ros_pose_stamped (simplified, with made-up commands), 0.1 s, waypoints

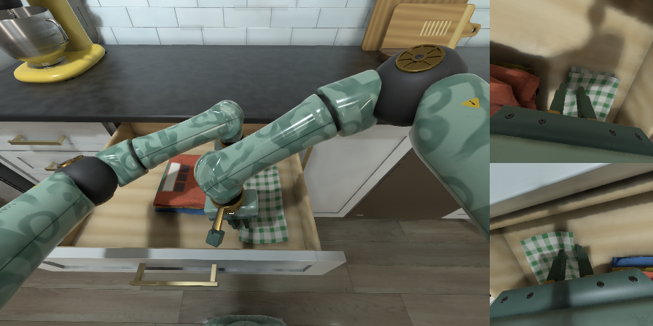R 379 11 41, -3 -17 -99, 0 99 -17, 21. L 565 9 41, 12 -17 -98, 0 -99 17, 21. Base. Head 0 50. Camera 193 0 505, 64 0 -77, 0 -100 0
right_pose: {position: {x: 0.3789, y: 0.0110, z: 0.0407}, orientation: {x: -0.003, y: -0.996, z: 0.084, w: 0.015}}
right_gripper: {position: 0.0210}
left_pose: {position: {x: 0.5651, y: 0.0091, z: 0.0410}, orientation: {x: 0.995, y: 0.007, z: 0.059, w: 0.085}}
left_gripper: {position: 0.0207}
base: {forward: 0.0000, left: 0.0000, turn_left: 0.000}
head: {pan: 0.000, tilt: 0.873}

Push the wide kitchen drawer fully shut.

right_pose: {position: {x: 0.3787, y: 0.0125, z: 0.0599}, orientation: {x: -0.001, y: -0.995, z: 0.095, w: 0.017}}
left_pose: {position: {x: 0.5650, y: 0.0096, z: 0.0605}, orientation: {x: 0.993, y: 0.005, z: 0.060, w: 0.098}}
base: {forward: 0.0001, left: 0.0000, turn_left: 0.000}
head: {pan: 0.000, tilt: 0.865}
